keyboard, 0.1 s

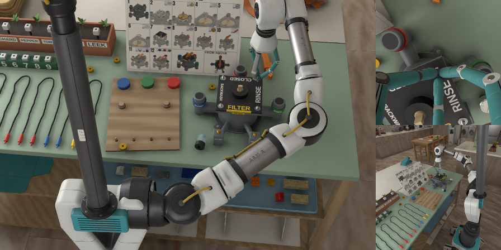R 210 1262 1082, 0 100 0, 49 0 -87, 6, tips 0 -9 200, 8 4 200, -9 5 200. Base. Camera 1411, -2 82 57, 100 2 0

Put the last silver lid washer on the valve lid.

> f2 x6
